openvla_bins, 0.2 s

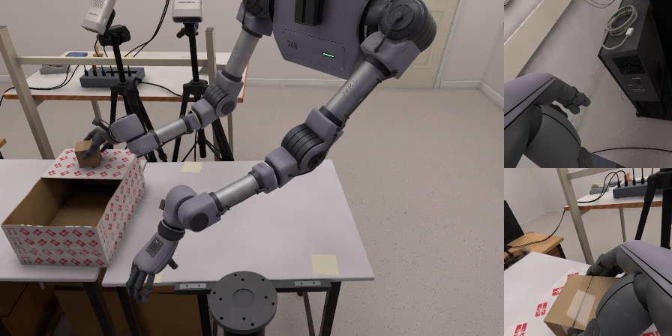R -559 -61 1246, -72 66 20, -29 -54 79, 62, tips 15 8 125, 24 85 126, 5 85 125, -14 85 122, -36 83 109. L -247 278 932, 0 82 57, 73 -39 56, 96, tips 15 12 123, 26 -105 124, 5 -106 125, -16 -106 122, -40 -102 103. Base. Camera 880, 0 -82 -57

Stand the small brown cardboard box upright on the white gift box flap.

128 131 129 128 128 128 126 128 128 128 128 128 128 128 128 128 128 128 128 128 128 128 128 128 128 128 128 128 255 128 128 128 128 128 128 128 128 128 128 128 128 128 128 128 128 128 128
